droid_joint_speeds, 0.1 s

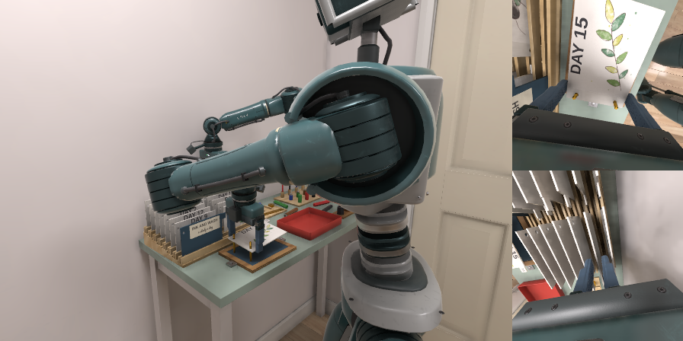R joints 105 54 -119 84 -79 74 -38, 509 -362 156, -1 0 -100, 89 -45 -1, 17. L joints 72 -6 -99 91 69 -79 -20, 321 -138 60, 3 -10 -99, -87 48 -7, 104. Torso joints 480. Base. Camera 62 627 452, 27 -93 -23, -96 -28 -1

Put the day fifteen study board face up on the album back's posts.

[-0.05, -0.01, -0.01, 0.01, -0.03, -0.05, 0.02, 0.85, -0.15, -0.22, -0.15, -0.45, 0.04, -0.06, -0.18, 0.13, 0.001, 0.000, 0.000, 0.00]
